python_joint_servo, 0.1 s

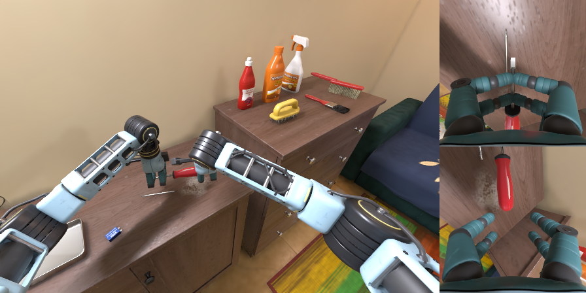R joints 71 -5 -73 76 35 -78 53, 560 151 148, 59 24 -77, 72 29 63, 56, tips 18 -36 131, 19 35 131, -19 36 131, -19 -36 131. L joints 44 43 -34 91 -127 104 48, 531 309 70, 9 2 -100, 91 39 9, 0, tips 19 6 108, 19 -6 108, -19 -6 108, -19 6 108. Torso joints 661. Camera 139 18 572, 76 15 -63, 19 -98 0
right.servo_j([1.234, -0.082, -1.279, 1.333, 0.612, -1.362, 0.934])
right.gripper.move(0.056)
right.move_thumb(0.018, -0.036, 0.131)
right.move_index(0.019, 0.035, 0.131)
right.move_middle(-0.019, 0.036, 0.131)
right.move_ring(-0.019, -0.036, 0.131)
left.servo_j([0.768, 0.751, -0.596, 1.581, -2.211, 1.807, 0.844])
left.gripper.move(0.000)
left.move_thumb(0.019, 0.006, 0.108)
left.move_index(0.019, -0.006, 0.108)
left.move_middle(-0.019, -0.006, 0.108)
left.move_ring(-0.019, 0.006, 0.108)
torso.move(0.661)

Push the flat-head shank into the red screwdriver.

right.servo_j([1.260, -0.005, -1.237, 1.402, 0.660, -1.400, 0.895])
right.move_thumb(0.018, -0.037, 0.131)
right.move_index(0.019, 0.036, 0.131)
right.move_middle(-0.019, 0.037, 0.131)
right.move_ring(-0.019, -0.037, 0.131)
left.servo_j([0.712, 0.778, -0.565, 1.542, -2.223, 1.738, 0.902])
left.move_thumb(0.019, -0.005, 0.098)
left.move_index(0.019, 0.010, 0.093)
left.move_middle(-0.019, 0.010, 0.092)
left.move_ring(-0.019, -0.010, 0.092)
